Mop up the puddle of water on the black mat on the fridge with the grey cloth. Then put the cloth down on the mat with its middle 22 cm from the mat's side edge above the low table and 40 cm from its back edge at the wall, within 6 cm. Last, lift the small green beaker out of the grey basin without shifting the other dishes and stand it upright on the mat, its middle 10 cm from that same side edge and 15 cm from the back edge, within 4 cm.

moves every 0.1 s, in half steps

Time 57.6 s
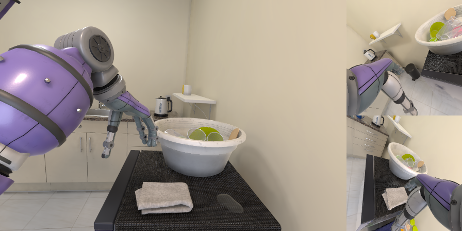C510 R474539349500600500562500579096t515488623i521606624m504606625r487607622e438539277 L417533446500600500438500421096t515512623i521394624m504394625r487393622e336502460

hold
R500508500e504512508 L500510500
R502526501499500502500e509540517 L502528501499500502500e505526507
R502544501e513564526 L502548504e509544512
R502552501e513578528 L502554501499500502500e509554515
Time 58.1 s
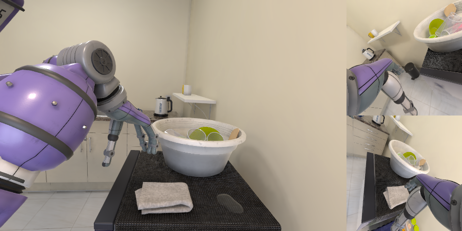C510 R475546349499600499562501579096t515488623i521606624m504606625r487607622e439546279 L418540446499600499438499421096t515512623i521394624m504394625r487393622e337506461

R500552500e512580527 L498552499e507556513
R498546499e511572524 L498542499e507550511
R498534499e514560521 L498530499501500498500e507542508
R498518499501500498500e514540518 Le505526504
R500502500e510520513 L500500497501500498500
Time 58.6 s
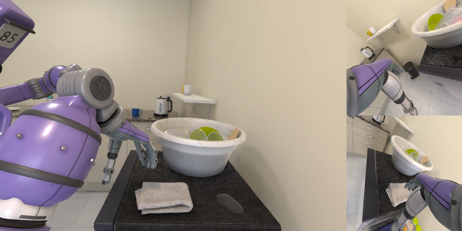C510 R474555349500600500562500579096t515488623i521606624m504606625r487607622e442563285 L417548446500600500438500421096t515512623i521394624m504394625r487393622e338518464

hold
R500500500
hold
hold
hold
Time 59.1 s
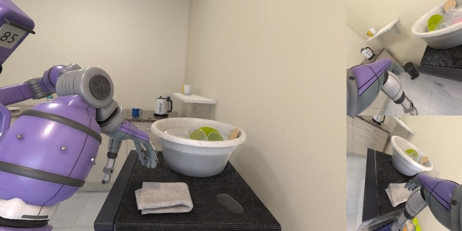C510 R474554349500600500562500579096t515488623i521606624m504606625r487607622e443563286 L417548446500600500438500421096t515512623i521394624m504394625r487393622e338518464

R502502507500502503500
R508506516500506503500
R515510527501510506500e511492509
R520514536501516506500e516492515
R525516543501520506500e519488518
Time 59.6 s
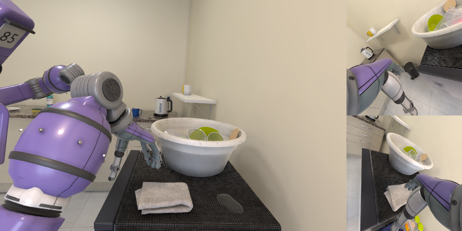C510 R477556355496600500568502573096t515488623i521606624m504606625r487607622e445561288 L417548446500600500438500421096t515512623i521394624m504394625r487393622e338518464

R528520548501524506500e521482519
R531524548501526506500e521480519
R534528547499530504500e521478519
R535532543499532502500e517476514
R539534538498534499500e518472516
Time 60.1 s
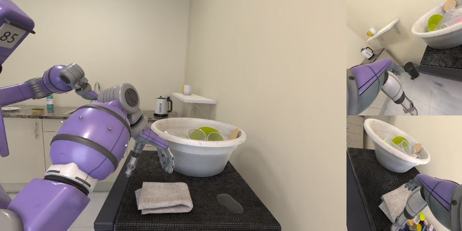C510 R486563366492600500584506554096t515488623i521606624m504606625r487607622e450555292 L417548446500600500438500421096t515512623i521394624m504394625r487393622e338518464

R541536529498532496500e514474511
R542534521499532494500e511476509
R539534513499530494500e508478506
R536530506501528493500e506478505
R533526500499524492500e505484504
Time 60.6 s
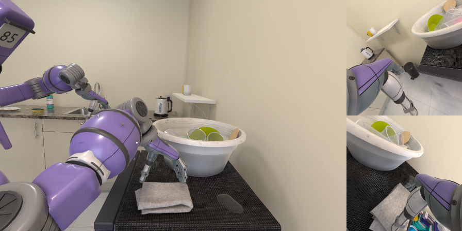C510 R496572370497600500596503529096t515488623i521606624m504606625r487607622e453548294 L417548446500600500438500421096t515512623i521394624m504394625r487393622e338518464

R528522497498520493500e503488500
R521514496499514494500e501488498
R512510497501508496500e500490497
Re500496500
hold
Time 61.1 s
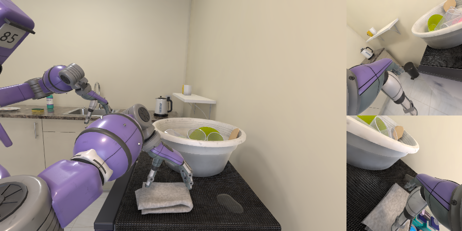C510 R500575369500600500598500521096t515488623i521606624m504606625r487607622e453546294 L417548446500600500438500421096t515512623i521394624m504394625r487393622e338518464

hold
R500502500t500504501i500496501m500496500r500496500
R500506500t500510501i500490501m500490500r500490500
R500510500t500506502i500496501m500496500r500494500
R500512500t500518503i500491502m500494501r500494500
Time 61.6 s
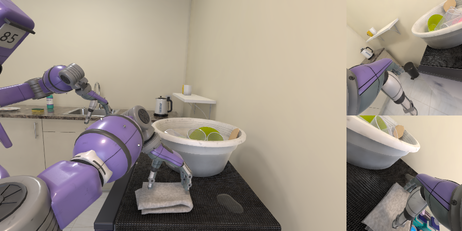C510 R500576369500600500598500521089t515495625i521599626m504600625r488599622e453546294 L417548446500600500438500421096t515512623i521394624m504394625r487393622e338518464

R500512500t500503500i500497500m500497500
R500512500t500508501i500495501r500497500
R500512500t501521500i500488501m500493500
R500512500t500496499i500501499m500499500
R500512500t500501500i500500499m500497500
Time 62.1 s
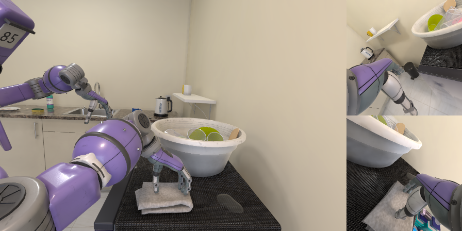C510 R500579369500600500598500521067t515509626i521590627m504593626r488596622e453546293 L417548446500600500438500421096t515512623i521394624m504394625r487393622e338518464

R500514500t500484497i500509498m500502499
R500512500t500497499i500501500m500498500r500496500
R500512500t500505500i500496500m500496500r500493500
R500512500t500507500m500495500r500493500
R500514500t500503500i500497500m500497500
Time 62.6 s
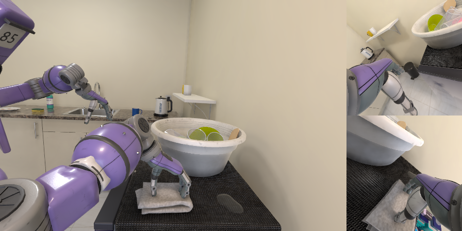C510 R500582369501600500598499521068t515507625i521590626m504590625r488589622e452546292 L417548446500600500438500421096t515512623i521394624m504394625r487393622e338518464

R500516500m500498500r500496500e500500503
R500516500t500499500m500498500r500496500
R500498500t500499500
hold
hold
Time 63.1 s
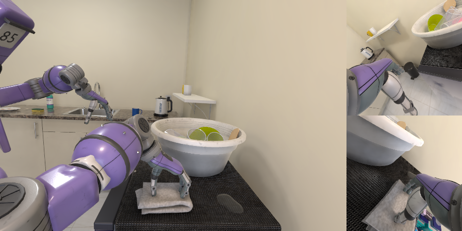C510 R500582369501600500598499521069t515505625i521590626m504589625r488585622e452545292 L417548446500600500438500421096t515512623i521394624m504394625r487393622e338518464

hold
hold
hold
Rt500505500i500497500m500497500
R497506500t501515499i500491500m500494500
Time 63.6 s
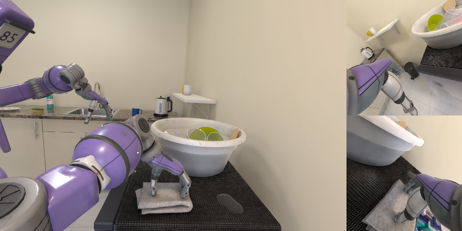C510 R500582369501600500598499521067t515506625i521589626m504589625r488585622e452545292 L417548446500600500438500421096t515512623i521394624m504394625r487393622e338518464

Rt501526497i500485499m500491499
Rt502527496i500484499m500490499r500497500
Rt502525494i500482497m500486498r500491500
R500506500t501519494i500483497m500484498r500486500
Rt501515495i500484497m500485499r500487500
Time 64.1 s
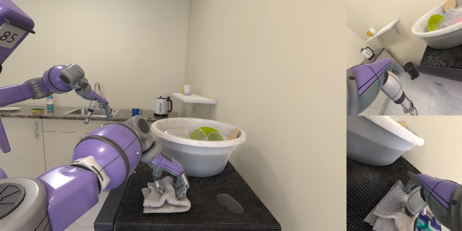C510 R500582369501600500598499521022t517534621i521571624m504572624r488575622e452545292 L417548446500600500438500421096t515512623i521394624m504394625r487393622e338518464

Rt501513496i500486497m500488499r500490500
Rt501515495i499486497m500490498r500492500
R498506499t501516495i499486497m500490498r500493500
Rt501517494i499486497m500490498r500494500
R497506500t501518493i500486496m501490498r500494499
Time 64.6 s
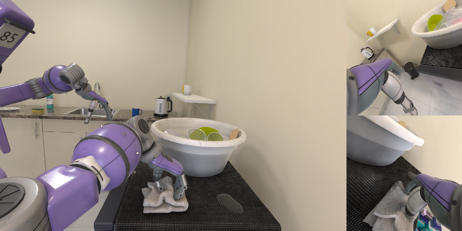C510 R500582369501600500598499521016t516534622i520565624m504566625r488566623e452545292 L417548446500600500438500421096t515512623i521394624m504394625r487393622e338518464

Rt501519493i500486496m501490498r500494499
Rt502520492i500486496
Ri500486496m500490497r500495499
Rt502521492i500485496m500490497r500495499
Rm500490497
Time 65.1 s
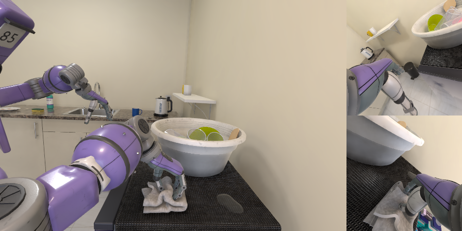C510 R500582369501600500598499521014t516534623i521563625m504564625r487562622e452546292 L417548446500600500438500421096t515512623i521394624m504394625r487393622e338518464

Rt502522492m500490497
Rt502523491i499485495m501489496r500495499
hold
Rr500495499
Ri499485495m500489496
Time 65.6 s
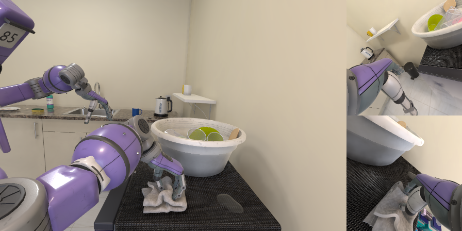C510 R500582369501600500598499521013t516535623i521562625m504563625r487560622e452546292 L417548446500600500438500421096t515512623i521394624m504394625r487393622e338518464

Rr501494498
R500500500500500500500
R498490499499500502500t502524490
R498480499499502504500i499485494
R524472501500498503500m501490496
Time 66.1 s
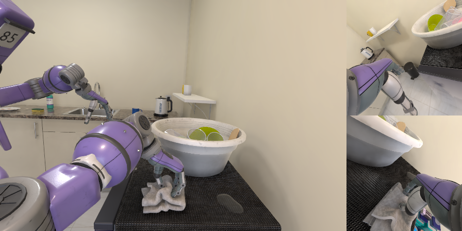C510 R500579369500600500598500521012t516534623i521561625m504561625r488557621e453546293 L417548446500600500438500421096t515512623i521394624m504394625r487393622e338518464

R559468503502494497500
R589476504506490492500i499485495r500497499
R606490504507488491500
R614498503507486488500
R616498505508486486500t502525490m500490496r501497499
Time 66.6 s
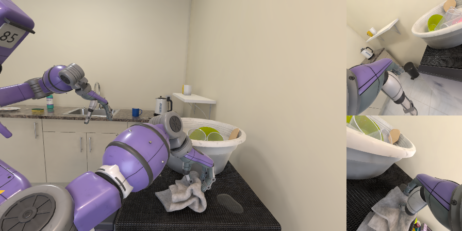C510 R524575371506600505595493531011t517534623i520561625m504560625r487556621e456553302 L417548446500600500438500421096t515512623i521394624m504394625r487393622e338518464

R617498503508486486500
R614500503508486486500t501525490i500484494
R600508502507488488500
R577516502506492489500
R546526500503496492500t500525490i499483494m501490496
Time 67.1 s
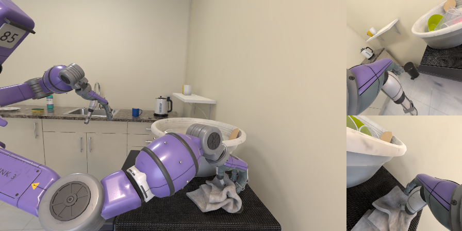C510 R549577372512598512590484539010t518535623i521561625m504560625r488555621e460557318 L417548446500600500438500421096t515512623i521394624m504394625r487393622e338518464

R521534499r500498499
R506528499
Rm500489496
hold
Ri500482493
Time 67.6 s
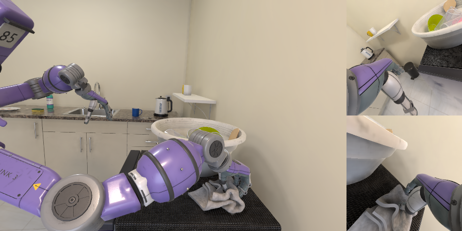C510 R550580372514598513590482540010t518536623i520562626m503560626r488555621e460558319 L417548446500600500438500421096t515512623i521394624m504394625r487393622e338518464

Rt500525489
hold
Ri499482493
Li501500500m501500500r500516501
Li502500500r500543492
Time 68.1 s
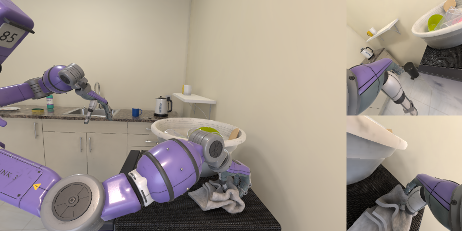C510 R550580372514598513590482540009t518536623i522562626m504559626r488555621e460558319 L417548446500600500438500421096t515512623i522395624m504394625r487404623e338518464

Li502500500m502500500r502562465
Lr503547448
hold
Lr501503481
Lr500501494
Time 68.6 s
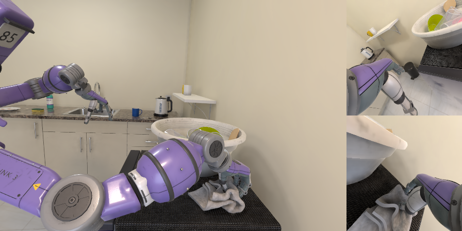C510 R550580372514598513590482540009t518536623i522562626m504559626r488555621e460558319 L417548446500600500438500421096t515512623i523394624m506394625r490461570e338518464

R501510498 Lr500499496
R506510489
R510508477 Lr500499498
R516508470
R523508467
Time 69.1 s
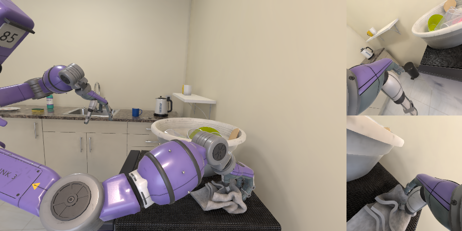C510 R552580369514598513590482540009t520536623i522562626m504559626r488555620e460557319 L417548446500600500438500421096t515512623i523394624m506394625r490460566e338518464

R521506489
R517506514
R505508532498500499500
R496508540i498482493m501490495
R483506540
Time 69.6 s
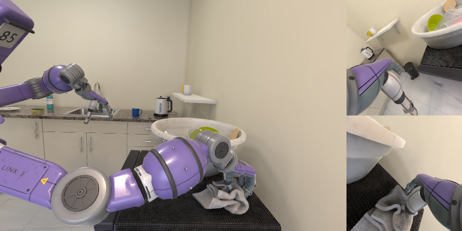C510 R553580373514598512590482540009t518536623i521561626m503559626r488555620e461556324 L417548446500600500438500421096t515512623i523394624m506394625r490460566e338518464

R475506539
R469508524
R467508507
R476506486
R487508472
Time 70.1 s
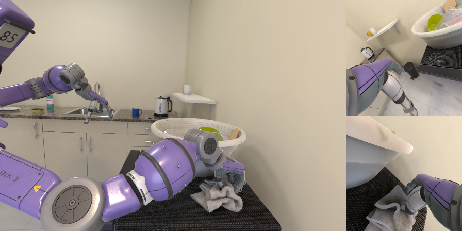C510 R547580375515598513590482540009t518537623i521562626m504559626r488555621e460559319 L417548446500600500438500421096t515512623i523394624m506394625r490460566e338518464

R503508461
R512508459
R524506460
R532506466
R532506485
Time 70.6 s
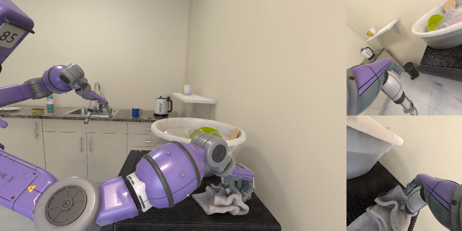C510 R551580367514598513590482540009t519536623i521561626m504559626r488554620e460558317 L417548446500600500438500421096t515512623i523394624m506394625r490460566e338518464

R531506506
R519506525
R504508537
R492508539
R483506538
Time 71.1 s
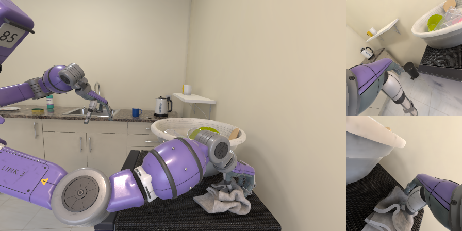C510 R553580373514598512590482540009t518536623i521561626m504559626r488554620e461557324 L417548446500600500438500421096t515512623i523394624m506394625r490460566e338518464

R473506535
R465508528
R460508519
R457508512
R454506510
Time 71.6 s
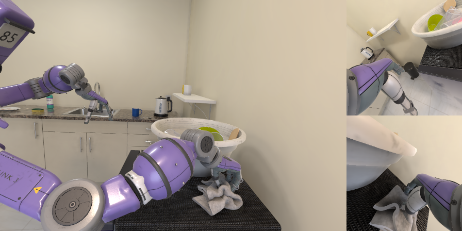C510 R545580378515598512590481540009t518537623i521562626m504559626r488555620e460560319 L417548446500600500438500421096t515512623i523394624m506394625r490460566e338518464

R454508510
R454508510
R455506508
R464506497
R476506481
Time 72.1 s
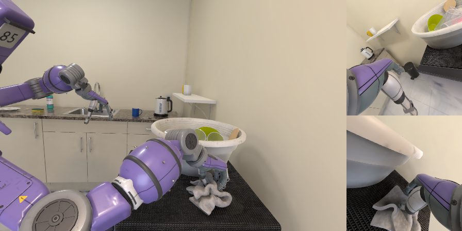C510 R535581379515598513590481540009t518536623i521562626m504559626r488555621e457562312 L417548446500600500438500421096t515512623i523394624m506394625r490460566e338518464

R497506472
R513504467
R528504471
R539506477
R542508485
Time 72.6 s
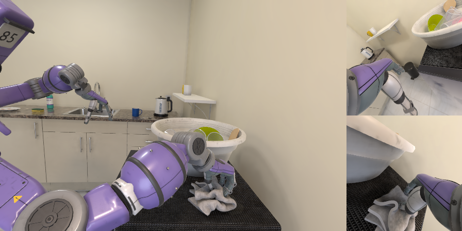C510 R540581373514598513590482540009t518536623i521561626m504559626r488554620e457560310 L417548446500600500438500421096t515512623i523394624m506394625r490460566e338518464

R544506486
R543506488
R546506487
R546506487
R546506487
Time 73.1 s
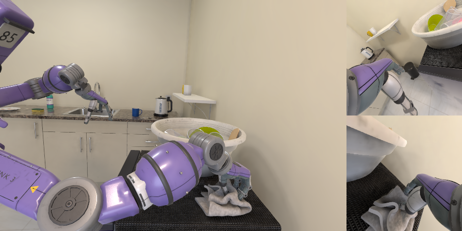C510 R550581370513598513590483540009t518536623i521561626m504559626r488554620e460559318 L417548446500600500438500421096t515512623i523394624m506394625r490460566e338518464

R543506488
R540506488
R526508493
hold
R505506497
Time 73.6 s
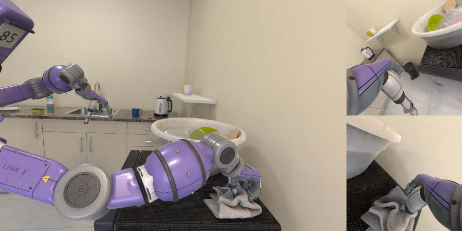C510 R556581369514598513590482540009t518536623i521561626m504558626r488554620e462555325 L417548446500600500438500421096t515512623i523394624m506394625r490460566e338518464

hold
hold
hold
hold
hold
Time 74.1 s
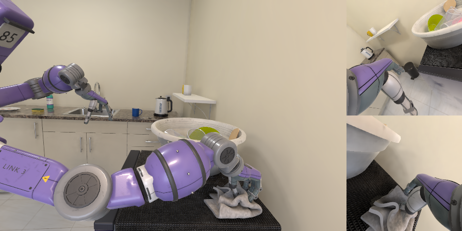C510 R556581369514598513590482540009t518536623i521561626m504559626r488554620e462555325 L417548446500600500438500421096t515512623i523394624m506394625r490460566e338518464

R497508500
R487506507
R477506513
R470508519
R465508521
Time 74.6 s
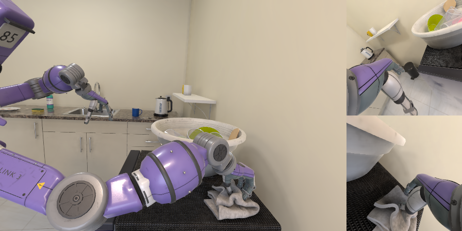C510 R552581371515598512590482540009t518536623i521561626m504559626r488554620e461558322 L417548446500600500438500421096t515512623i523394624m506394625r490460566e338518464

R463506522
R461506520
R461506520
R460504519
R459504516
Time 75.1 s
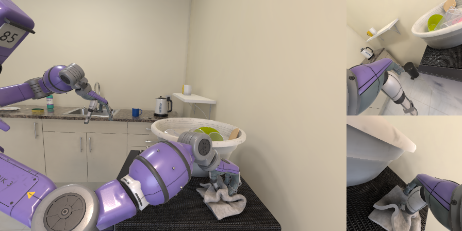C510 R543582376515598512590482540009t518536623i521561626m504559626r488555620e459561316 L417548446500600500438500421096t515512623i523394624m506394625r490460566e338518464

R459506513
R457506512
R453504508
R449504506500498503500
R445504502498498503500
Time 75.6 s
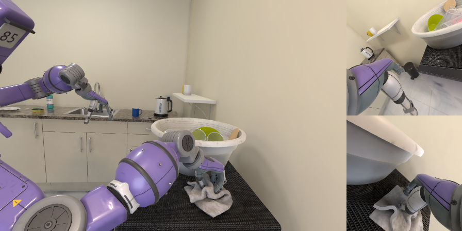C510 R532582378514598513590482540009t518536623i521561626m504559626r488555620e456562309 L417548446500600500438500421096t515512623i523394624m506394625r490460566e338518464

R443506498498498503500
R440506496498498503500
R438506497496496505500
R433504501496496505500
R424506506496496505500
